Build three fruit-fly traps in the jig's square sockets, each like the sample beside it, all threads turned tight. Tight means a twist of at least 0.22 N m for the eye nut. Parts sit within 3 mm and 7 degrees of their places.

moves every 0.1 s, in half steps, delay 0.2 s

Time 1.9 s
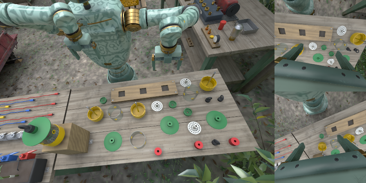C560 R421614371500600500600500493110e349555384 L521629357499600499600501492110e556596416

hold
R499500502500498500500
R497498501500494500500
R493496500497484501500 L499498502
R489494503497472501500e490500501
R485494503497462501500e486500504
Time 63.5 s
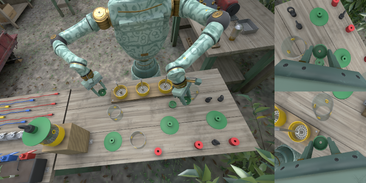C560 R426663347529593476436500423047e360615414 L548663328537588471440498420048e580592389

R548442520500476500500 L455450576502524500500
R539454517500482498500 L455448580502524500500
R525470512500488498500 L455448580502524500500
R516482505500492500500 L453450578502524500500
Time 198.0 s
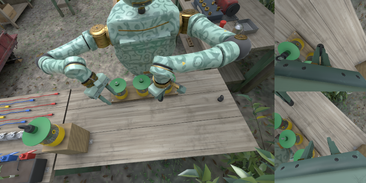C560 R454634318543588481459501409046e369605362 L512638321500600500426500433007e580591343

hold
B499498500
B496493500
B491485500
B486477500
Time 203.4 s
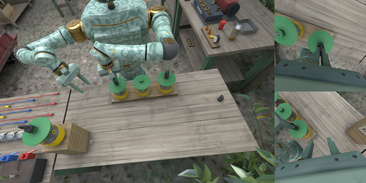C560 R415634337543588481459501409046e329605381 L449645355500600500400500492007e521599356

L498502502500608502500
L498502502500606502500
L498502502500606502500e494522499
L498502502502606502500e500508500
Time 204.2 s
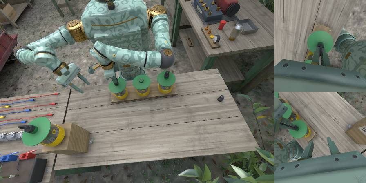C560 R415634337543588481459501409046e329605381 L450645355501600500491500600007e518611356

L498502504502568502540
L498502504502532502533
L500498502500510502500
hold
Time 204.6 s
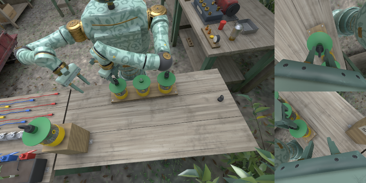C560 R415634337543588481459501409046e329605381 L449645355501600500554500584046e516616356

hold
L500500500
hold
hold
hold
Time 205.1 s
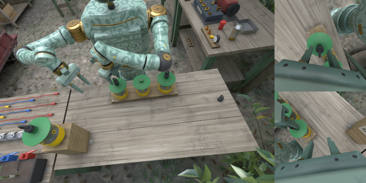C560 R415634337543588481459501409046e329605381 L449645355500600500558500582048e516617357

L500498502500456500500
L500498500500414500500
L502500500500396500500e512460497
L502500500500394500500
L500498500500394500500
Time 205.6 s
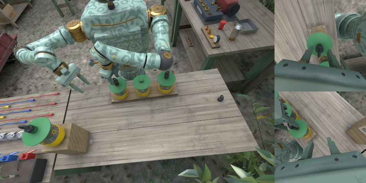C560 R415634337543588481459501409046e329605381 L449645355500600500530500595048e518613356

L500498500500396500500
L500500502500394500500e508458501
L500500502500396500500
L500498500500396500500
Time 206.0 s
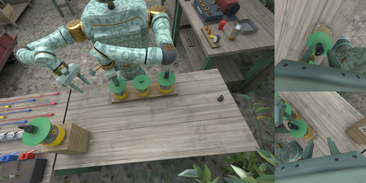C560 R415634337543588481459501409046e329605380 L449645355500600500446500584048e521602356

L500496500500396500500
L502498500500396500500
L502500500500394500500
L500500500500396500500
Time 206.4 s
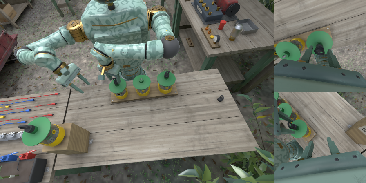C560 R415634337543588481459501409046e329605380 L449645355500600500405500532048e521594357

L500498502500394500500
L500498502500394500500
L500498500500402500460
L502498500500436500460
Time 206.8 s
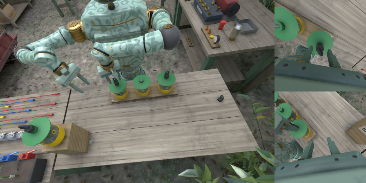C560 R415634337543588481459501409046e329605380 L449645355500600500410500456048e521583359

L502498502500470500467
hold
hold
L500500500500500500500
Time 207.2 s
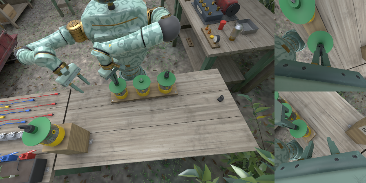C560 R415634337543588481459501409046e329605380 L449645355500600500443500418007e520577362

L500500500500500500497
L500500500500500500505
hold
hold
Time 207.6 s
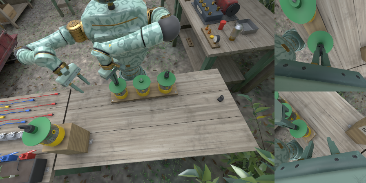C560 R415634337543588481459501409046e329605380 L449645355500600500442500418007e520577362

L500500502500544500500
L500500502500588500500
L500500502500606500500
L500500502500606502500
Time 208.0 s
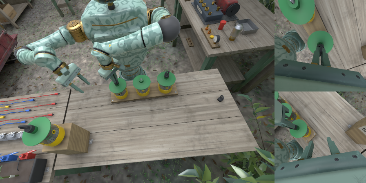C560 R415634337543588481459501409046e329605380 L449645355500600500433500425007e520578361

L500500502500606502500
L498500502500606500500
L498500502502608500500
L498500502502608502500
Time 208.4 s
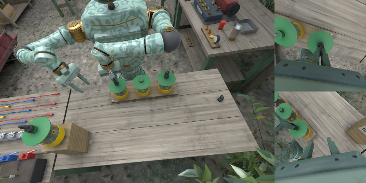C560 R415634337543588481459501409046e329605380 L450645355500600500400500494007e521589358

L500500502502608502500
L500500502500606502500
L498500502500606502500e492556497
L498500502502606502500
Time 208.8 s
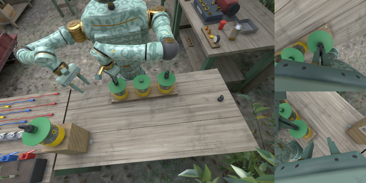C560 R415634337543588481459501409046e329605380 L450645355501600500425500567007e521599356

L498500504502608502500
L498500504502608502500
L498500504502608502500
L498500504502606502500e486550505
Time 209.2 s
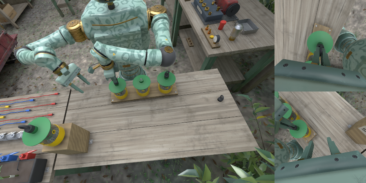C560 R415634337543588481459501409046e329605381 L450645355501600500494500600007e519609356

L498500504502606502500
L500500504502600502540
L500500504502568500540
L498500504502532500533
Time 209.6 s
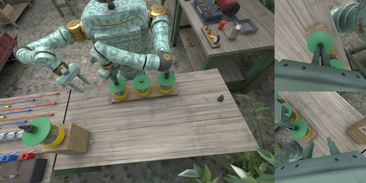C560 R415634337543588481459501409046e329605381 L449645355500600500573500568007e516619357

hold
hold
L502500500
hold
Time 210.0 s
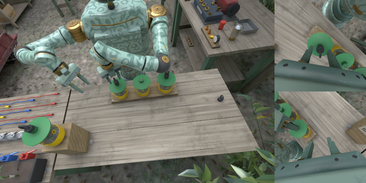C560 R415634337543588481459501409046e329605381 L449645355500600500587500550048e515620357

hold
hold
L500500502498458500500
L500500502498414500500e510476495
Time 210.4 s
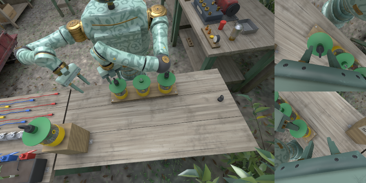C560 R415634337543588481459501409046e329605381 L449645355500600500587500550048e515621357

L500498500500394500500
L500498500500392500500
L500498500500394500500e514460497
L500498502500394500500
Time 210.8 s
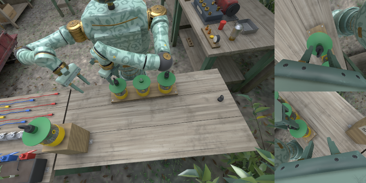C560 R415634337543588481459501409046e329605380 L449645355500600500543500590048e517616356

L502498500500394500500
L502500500500394500500
L500500500500394500500e510460501
L500498502500394500500
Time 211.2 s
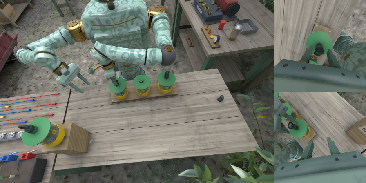C560 R415634337543588481459501409046e329605381 L449645355500600500467500594048e519606356

L500498500500394500500
L500498500500394500500
L502498500500394500500
L502498500500394500500
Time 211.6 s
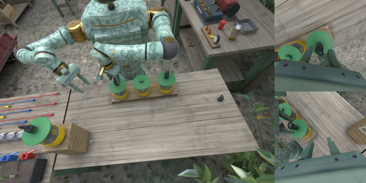C560 R415634337543588481459501409046e329605380 L449645355500600500410500543048e521597356

L500498500500394500500
L500498500500394500500
L500498502500394500500
L500498502500394500500
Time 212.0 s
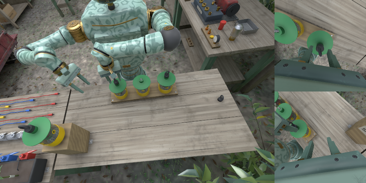C560 R415634337543588481459501409046e329605380 L449645355500600500406500466048e521586359

L502500500500394500500
L502500500500394500500
L500498502500394500500
L500498502500394500500
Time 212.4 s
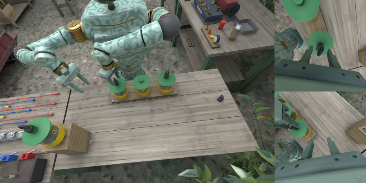C560 R415634337543588481459501409046e329605380 L449646355500600500458500409048e520576362

L500498500500394500500
L500498500500396500500
L500498500500394500500e473452532
L502498500500394500500e482466522
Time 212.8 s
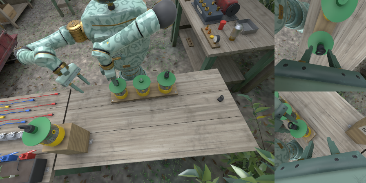C560 R415634337543588481459501409046e329605380 L449645355500600500534500406048e516566367

L502498500500394502500e493486509
L502500502500394502500e498496504
L500500502500394500500e498496504
L498498502500400500460e496498502
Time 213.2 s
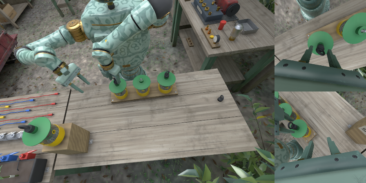C560 R415634337543588481459501409046e329605381 L449645355500600500591500458048e512559372

L500498500500434500460
L502500500500470500476
hold
L500500502500498500500
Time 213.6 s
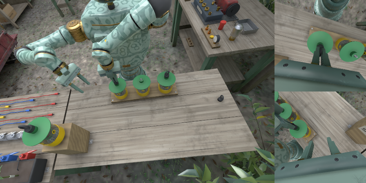C560 R415633337543588481459501409046e329605381 L449645355500600500599500515007e511558372

L500500500500500500497
hold
L500500500500508500500
L500500502500546500500
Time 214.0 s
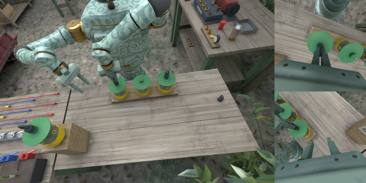C560 R415634337543588481459501409046e329605381 L449645355500600500598500517007e511558373

L500500502502588500500
L500500502502608500500
L500500502502612500500
L500500502500614500500
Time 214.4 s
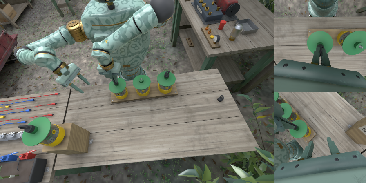C560 R415634337543588481459501409046e329605381 L449645355500600500597500475007e514562370

L500500502500612500500
L500500502502610500500
L498500502502612500500
L498500502500612500500
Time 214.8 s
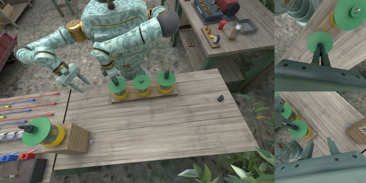C560 R415634337543588481459501409046e329605381 L449645355500600500547499412007e519573363

L500502504500612500500
L500502504502612500500
L500502502502612500500
L500502502502612500500
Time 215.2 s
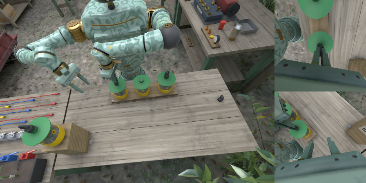C560 R415634337543588481459501409046e329605381 L449645355500600500458500409007e521586359

L500502504500612502500
L498502504500612502500
L498502502502612500500e495556493
L498502502502612500500
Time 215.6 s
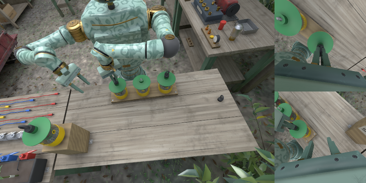C560 R415634337543588481459501409046e329605381 L450645355500600499408500461007e521594357

L498502504500612502500
L499502506500612502500e490554499
L498502504502612502500
L498502504502612500500e490538501
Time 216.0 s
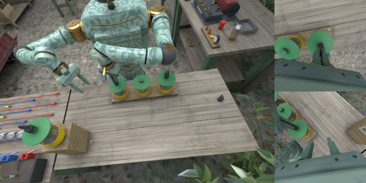C560 R415634337543588481459501409046e329605381 L450645355500600500409500541007e520605356

L498502504502612502500e496518502
L498502504500614502500e500508500
L498502504502612502500e500504500
L498500504502612502500e500508500
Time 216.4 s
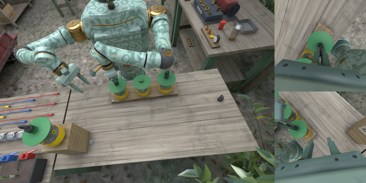C560 R415633337543588481459501409046e329605381 L450645355501600500468500595007e518612356

L498500504502606502540
L497500506500570502540
L497500506502532502540
hold
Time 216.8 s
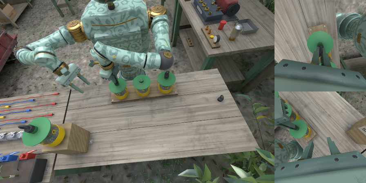C560 R415634337543588481459501409046e329605380 L449645355500600500544500590024e518614356

hold
hold
hold
L500500500498456500500
L500500500498414500500
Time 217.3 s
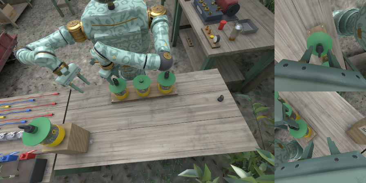C560 R415634337543588481459501409046e329605380 L449646355500600501550500587048e517615356

L500498500500396500500
L500498500500396500500
L502500500500396500500
L502500502500396500500
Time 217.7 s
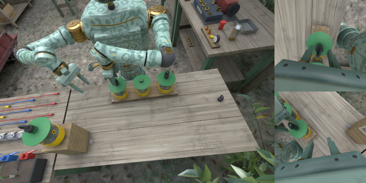C560 R415634337543588481459501409046e329605380 L449646355500600500493500600048e519609356

L500498502500396500500
L500498500500394500500
L500498500500394500500
L500498500500396500500
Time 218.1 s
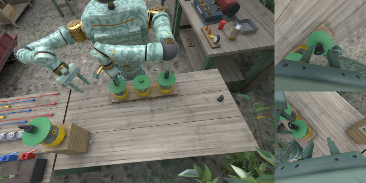C560 R415634337543588481459501409046e329605380 L449646355500600500425500566048e521598356

L500498500500394500500
L502498500500396500500
L502498500500396500500
L500498502500396500500
